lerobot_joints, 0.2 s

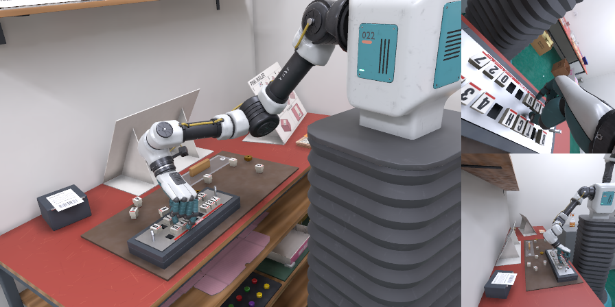R joints 9 36 90 76 -97 -109, 386 -335 64, 24 9 -97, -34 94 1, 18, tips 15 23 124, 15 69 125, 7 44 66, -10 40 58, -22 41 53. Torso joints 444. Base. Camera 736 485 637, -49 -77 -40, -83 56 -7
{"j1.pos": 8.7, "j2.pos": 36.3, "j3.pos": 89.6, "j4.pos": 76.3, "j5.pos": -97.4, "j6.pos": -109.3, "grip.pos": 19, "thumb_x.pos": 15.3, "thumb_y.pos": 23.2, "thumb_z.pos": 123.7, "index_x.pos": 15.0, "index_y.pos": 69.4, "index_z.pos": 124.9, "middle_x.pos": 6.7, "middle_y.pos": 43.5, "middle_z.pos": 66.5, "ring_x.pos": -9.7, "ring_y.pos": 39.9, "ring_z.pos": 58.1, "little_x.pos": -21.8, "little_y.pos": 41.5, "little_z.pos": 53.0, "t1.pos": 443.7, "forward.pos": 0.0, "left.pos": 0.0, "turn_left.pos": 0.0}

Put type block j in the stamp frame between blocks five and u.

{"j1.pos": 8.8, "j2.pos": 36.8, "j3.pos": 90.3, "j4.pos": 76.9, "j5.pos": -97.6, "j6.pos": -108.5, "grip.pos": 19, "thumb_x.pos": 15.4, "thumb_y.pos": 23.2, "thumb_z.pos": 124.7, "index_x.pos": 15.0, "index_y.pos": 68.8, "index_z.pos": 125.0, "middle_x.pos": 6.7, "middle_y.pos": 42.8, "middle_z.pos": 69.3, "ring_x.pos": -9.7, "ring_y.pos": 38.8, "ring_z.pos": 59.3, "little_x.pos": -20.9, "little_y.pos": 40.1, "little_z.pos": 56.0, "t1.pos": 443.7, "forward.pos": 0.0, "left.pos": 0.0, "turn_left.pos": 0.0}
